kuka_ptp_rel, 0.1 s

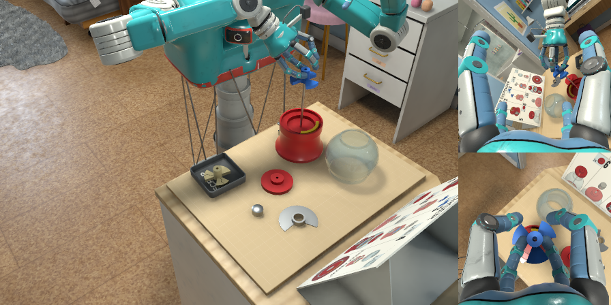R joints 101 64 -67 120 -94 57 -6, 464 -70 273, 49 52 -70, 20 -85 -50, 37, tips 0 -29 123, 29 0 123, 0 22 126, -22 0 126. L joints 57 31 12 133 -95 80 -76, 375 118 409, 35 -93 -7, -94 -35 0, 126, tips 0 73 123, 73 0 123, 0 -73 123, -73 0 123. Torso joints 378. Camera 1170 -707 863, -64 37 -68, 53 85 -4

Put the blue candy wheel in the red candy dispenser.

R: PTP_REL {A1 0.52, A2 0.18, A3 -1.17, A4 0.24, A5 -0.26, A6 -0.86, A7 0.34}
R: GRIP(22.5)
